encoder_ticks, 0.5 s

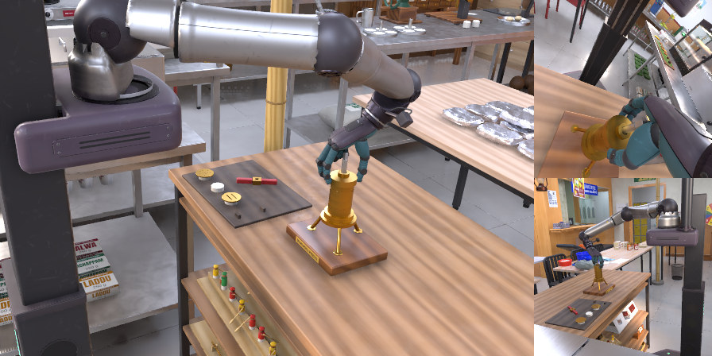R joints 28 92 62 54 130 -94 40, 555 -12 189, 0 0 -100, -93 37 0, 56, tips 17 11 124, 24 82 125, 6 82 125, -10 43 56, -22 42 51. Torso joints 936. Base. Camera -172 -894 750, 46 77 -45, 87 -49 5
2368,3098,2756,2662,3528,977,2507,56,17,11,124,24,82,125,6,82,125,-10,43,56,-22,42,51,936,0,0,2048

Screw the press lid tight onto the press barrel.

2608,3061,2750,2935,3640,1456,3108,41,17,28,122,23,73,125,6,71,123,-11,43,56,-21,41,52,936,0,0,2048
